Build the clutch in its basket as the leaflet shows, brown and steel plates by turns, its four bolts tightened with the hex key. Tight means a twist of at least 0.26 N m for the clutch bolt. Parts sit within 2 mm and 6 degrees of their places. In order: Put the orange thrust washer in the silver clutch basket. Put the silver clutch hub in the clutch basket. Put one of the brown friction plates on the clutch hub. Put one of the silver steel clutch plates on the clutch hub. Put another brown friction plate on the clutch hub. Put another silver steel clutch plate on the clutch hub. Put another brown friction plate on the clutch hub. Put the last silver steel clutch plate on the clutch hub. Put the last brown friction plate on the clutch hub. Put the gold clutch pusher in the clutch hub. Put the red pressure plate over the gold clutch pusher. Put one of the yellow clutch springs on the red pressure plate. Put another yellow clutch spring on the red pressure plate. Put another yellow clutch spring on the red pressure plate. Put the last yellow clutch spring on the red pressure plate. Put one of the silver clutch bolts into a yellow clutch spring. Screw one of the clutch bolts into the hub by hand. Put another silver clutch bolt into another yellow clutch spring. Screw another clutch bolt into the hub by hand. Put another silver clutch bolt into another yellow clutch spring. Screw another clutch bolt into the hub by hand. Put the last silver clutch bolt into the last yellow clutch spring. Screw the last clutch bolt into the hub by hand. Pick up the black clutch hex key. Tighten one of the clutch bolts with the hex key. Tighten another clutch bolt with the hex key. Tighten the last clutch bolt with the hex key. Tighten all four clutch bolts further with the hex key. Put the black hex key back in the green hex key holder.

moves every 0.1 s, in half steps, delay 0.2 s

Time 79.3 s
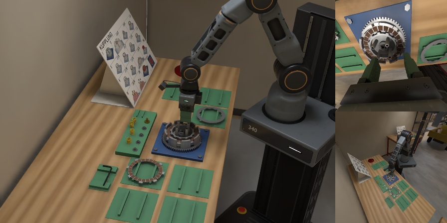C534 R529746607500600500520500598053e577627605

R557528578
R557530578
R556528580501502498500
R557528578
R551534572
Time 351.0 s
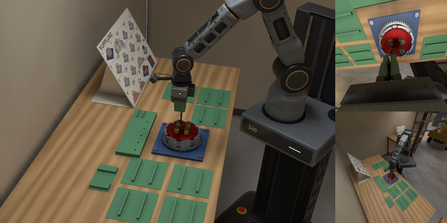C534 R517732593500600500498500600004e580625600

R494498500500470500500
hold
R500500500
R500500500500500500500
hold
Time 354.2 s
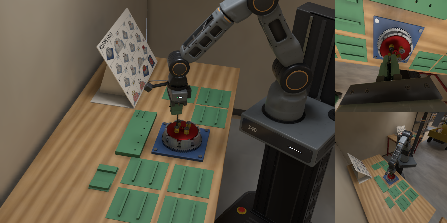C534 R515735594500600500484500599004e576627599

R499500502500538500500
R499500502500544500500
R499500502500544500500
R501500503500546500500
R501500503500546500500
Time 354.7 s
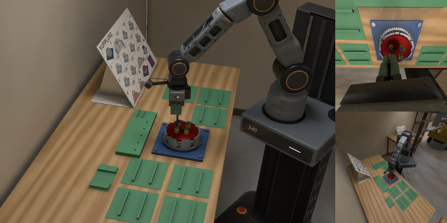C534 R515735594500600500505500600004e576627600

R501500503500546500500
R501500503500544500500
R502500501500534500500
R500500500500522500500
R500500500500518500500
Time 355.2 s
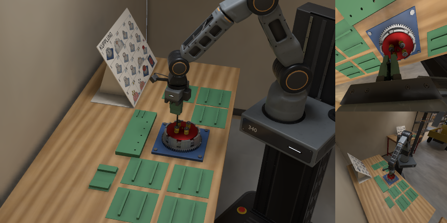C534 R515735595500600500548500588004e576627600

R500500500500518500500
R500500500500516500500
R500500500500516500500
R500500500500516500500
R500500500500516500500
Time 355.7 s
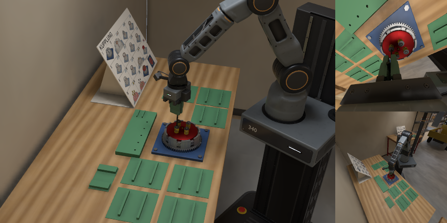C534 R515735595500600500559500581004e576627600

R500500500500518500500
R500500500500518500500
R502500501499516502500
R502500501499518502500
R502500501500530500500
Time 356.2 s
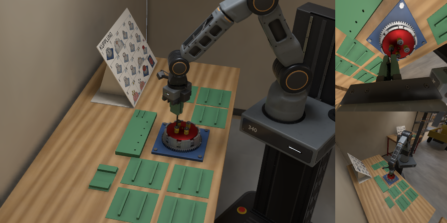C534 R515735595500600500571500571004e577627600

R500500500501538498500
R502500501500532500500
R500500500500524500500
R500500500500520500500
R500500500500518500500
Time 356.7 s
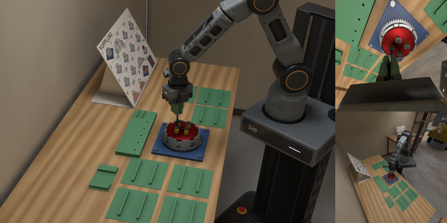C534 R516735595500600500585500553004e577627600

R500500500500518500500
R500500500500518500500
R500500500500516500500
R500500500500516500500
R500500500500518500500
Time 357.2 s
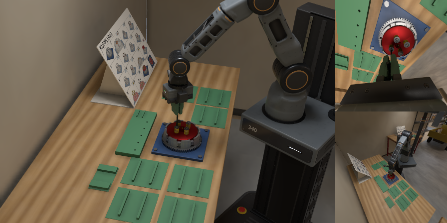C534 R516735595500600500592500540004e577627600

R500500500500520500500
R500500500500518500500
R500500500500518500500
R500500500500500500500
hold
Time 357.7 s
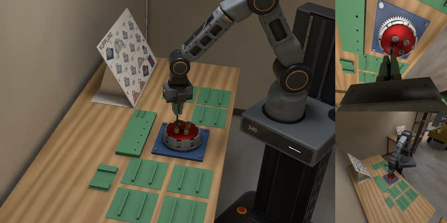C534 R516735595501600500596500527004e577627600

hold
hold
hold
R500500500500490500500
R498500499500484500500
R500500500500488500500
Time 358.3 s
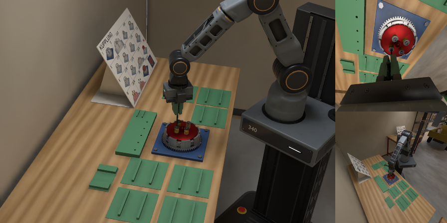C534 R516735595500600500596500528004e577627600

R500498500
R502488501
R502480501500496500500
R504484501500476500500
R506492502500450500500
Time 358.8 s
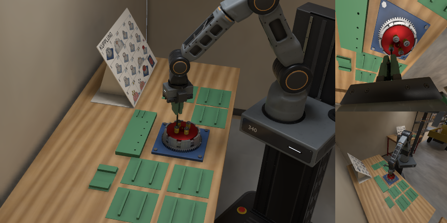C534 R516734595500600500593500536004e578626600

R511498504500426500500
R514498507498410499500
R516498508498404499500
R516500508500402500500
R516500508500400500500
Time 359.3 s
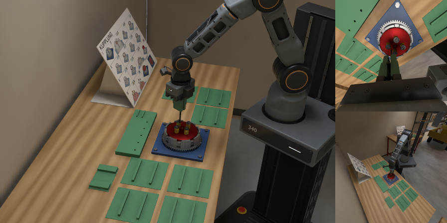C534 R518732596500600500562500578004e580625601

R516498508498400499500
R516498508498400499500
R517500506500402500500
R515500505500404500500
R515498505500410500500
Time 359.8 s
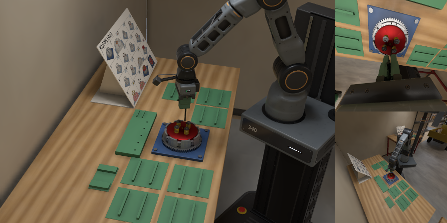C534 R523732599501600500473500596004e584623602

R512498507498430499500
R509500505498452499500
R504500501500474500500
hold
hold
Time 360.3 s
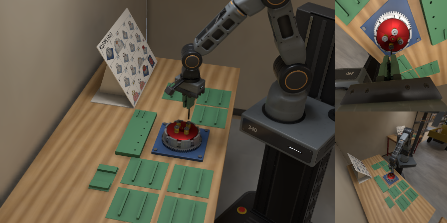C534 R527732600500600500415500553004e587622602

hold
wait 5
R500502500
R500508500500498500500
R501512498
R501512498500498500500
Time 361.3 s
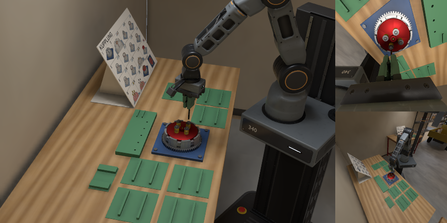C534 R527732600500600500414500551004e586622602

R500510500
R500510500
R500510500
R500510500
hold
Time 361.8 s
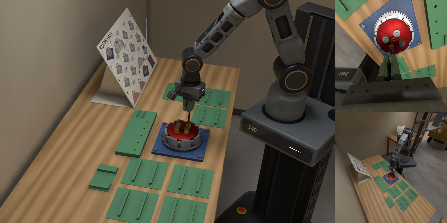C534 R527735600500600500414500550004e584623602

R500500500
hold
hold
hold
hold
hold
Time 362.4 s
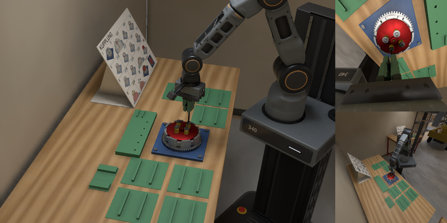C534 R527735600500600500414500550004e584623602

R500500500500512500500
R499500502500524500500
R499500502500530500500
R499500502500528500500
R499500502500518500500
hold
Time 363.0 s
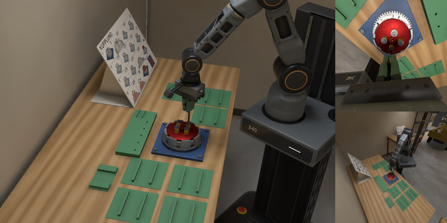C534 R526735600500600500425500566004e584623602

hold
R499500502500522500500
R500500500502540501500
R497500501503546499500
R497500501501546498500
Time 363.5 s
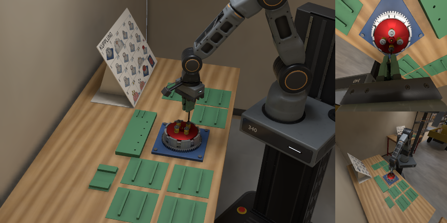C534 R526735600500600500434500575004e584623602

R499500502500548500500
R499500502500548500500
R499500502500548500500
R499500502500546500500
R499500502500536500500
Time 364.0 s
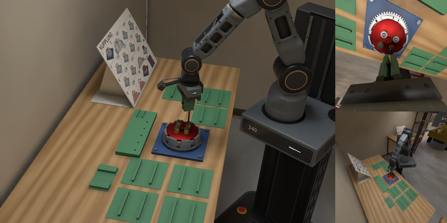C534 R526735601500600501470500595004e584623602

R499500502500524500500
R500500500500500500500
hold
hold
hold
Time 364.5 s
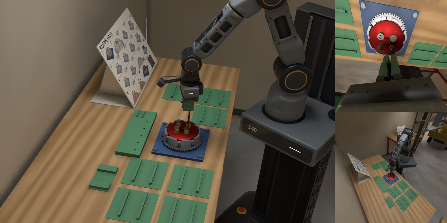C534 R526735601500600500487500599004e583624602

R500500500500498500500
hold
R500500500500492500500
R500500500500486500500
R500500500500488500500
R500498500
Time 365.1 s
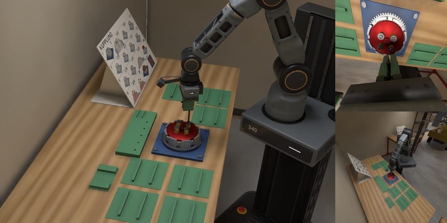C534 R526735601500600500484500599004e583624602

R498490499
R496480501500496500500
R480482503500478500500
R464490506500456500500
R459496506500452500500
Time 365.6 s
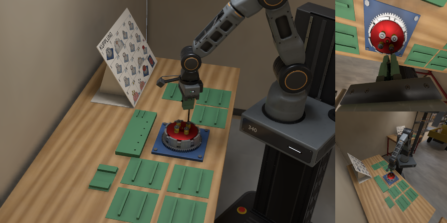C534 R525733601500600500475500597004e584623602

R468498505499460502500
R482498504499476502500
hold
hold
hold
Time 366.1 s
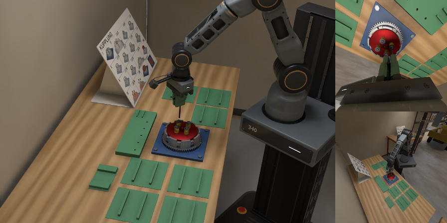C534 R517732602500600500445500584004e580625603

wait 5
R500502500
R500506500
R500510500500498500500
R500512500
R500512500
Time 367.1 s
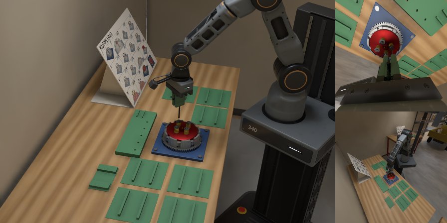C534 R517732602500600500445500584004e580625603

R500510500
R500510500
R500510500
R500506500
R500500500
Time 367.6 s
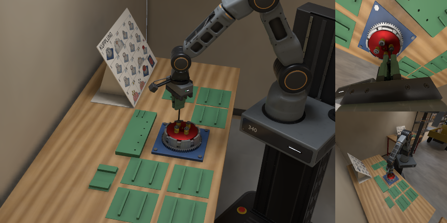C534 R517735602500600500444500583004e578626603

hold
hold
hold
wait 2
R500500500500512500500
R499500502500524500500
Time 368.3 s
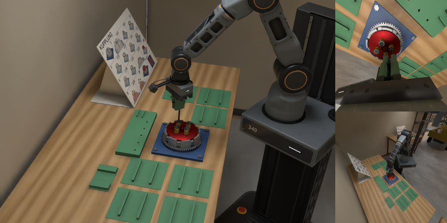C534 R517735602500600500444500583004e578626603

R497500501500528500500
R499500502500528500500
R497500501500518500500
hold
hold
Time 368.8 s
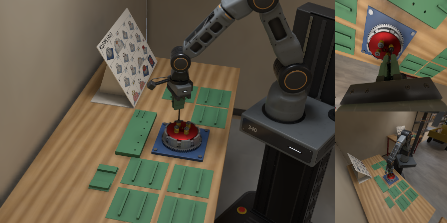C534 R517735603500600500463500593004e578626603

R500500500
R500500500499504502500
R499500502500520500500
R499500502500538500500
R499500502502546501500
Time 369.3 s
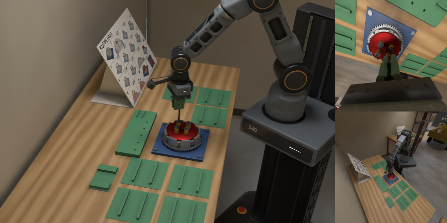C534 R517735603500600500469500595004e578626603

R499500502502546501500
R499500502500548500500
R499500502500546500500
R500500500500496500500
hold
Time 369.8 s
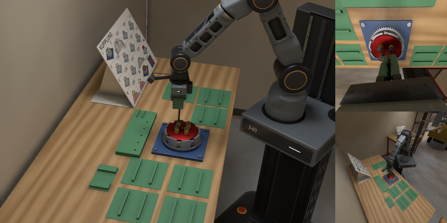C534 R517735603500600500507500600004e578626603

R500500500500492500500
hold
hold
R500500500500492500500
R500500500500486500500
R500500500500490500500
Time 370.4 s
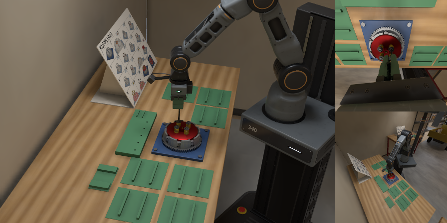C534 R517735603500600500501500600004e577626603

R500498500
R501488498
R502478494500494500500
R510482484500470500500
R519492471500442500500
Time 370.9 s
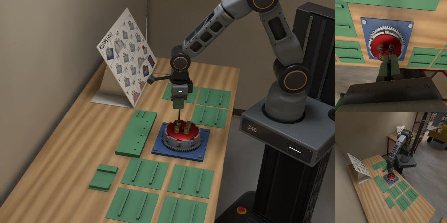C534 R517734603500600500494500600004e579626603

R526498458500422500500
R527498455498412499500
R522498463498426499500
R518500475500450500500
R509500486500474500500
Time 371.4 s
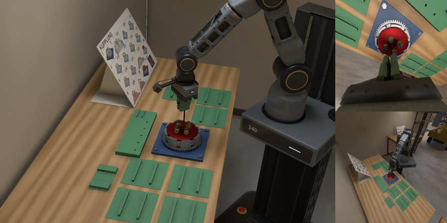C534 R522732594500600500442500582004e583624600

hold
hold
hold
hold
hold
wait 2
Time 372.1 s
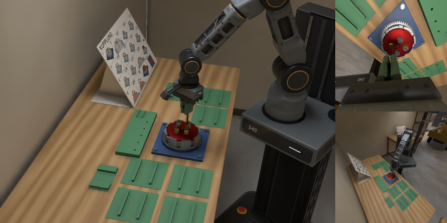C534 R524732591500600500425500566004e585623599

hold
R500502500
R500506500
R500510500500498500500
R500512500
R500512500500498500500
R500510500
R500510500
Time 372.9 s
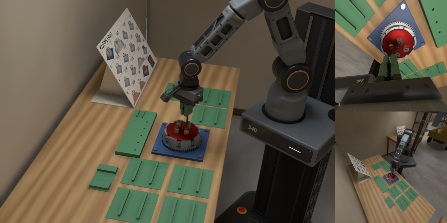C534 R524734591500600500424500565004e583624599

R500510500
R500506500
R500500500
hold
hold
hold
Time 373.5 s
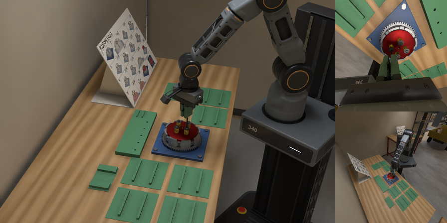C534 R524735591500600500424500565004e582624599

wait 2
R499500502500512500500
R499500502500526500500
R499500502500530500500
R499500502500528500500
R499500502500518500500
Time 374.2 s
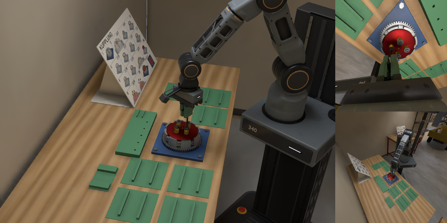C534 R524735591500600500430500572004e582624599

hold
hold
R499500502502520501500
R499500502502538501500
R499500504500546500500
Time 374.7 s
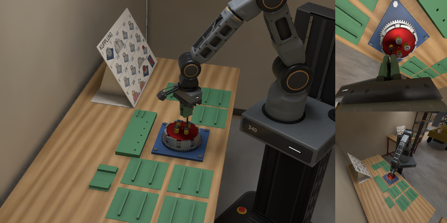C534 R524735591500600500440500580004e582624599

R499500504500546500500
R499500504500546500500
R499500504500546500500
R499500502502548501500
R499500502502546501500
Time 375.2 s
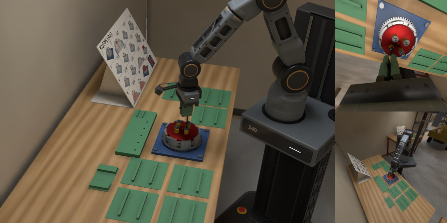C534 R524735592500600500475500597004e582624599

R499500502500534500500
R499500502500524500500
R499500502500520500500
R499500502500518500500
R499500502500518500500
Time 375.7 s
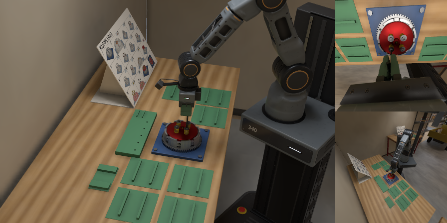C534 R524735592500600500510500600004e582624599

R499500502500518500500
R500500500502518501500
R500500500502518501500
R499500502500518500500
R501500503499520502500
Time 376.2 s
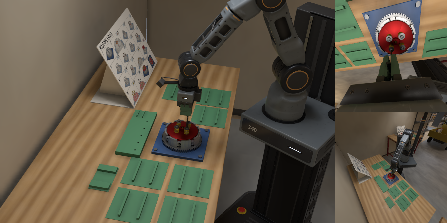C534 R524735592500600500522500597004e582624599

R501500503499520502500
R499500502500518500500
R500500500500498500500
hold
hold
